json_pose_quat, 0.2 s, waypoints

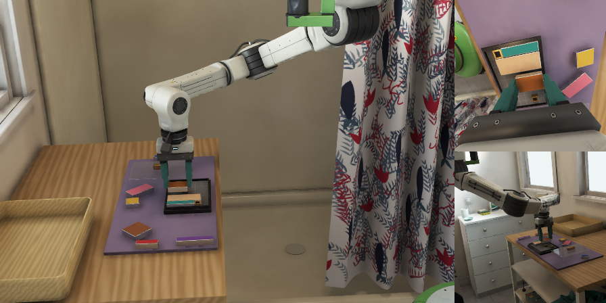R 768 37 66, 0 0 -100, 98 18 0, 52. Base. Camera 380 1523 792, 15 -91 -39, -99 -15 -4
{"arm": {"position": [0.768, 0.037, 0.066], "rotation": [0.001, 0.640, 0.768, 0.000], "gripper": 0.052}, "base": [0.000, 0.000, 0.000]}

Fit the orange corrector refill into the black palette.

{"arm": {"position": [0.769, 0.037, 0.066], "rotation": [0.001, 0.639, 0.769, -0.001], "gripper": 0.047}}
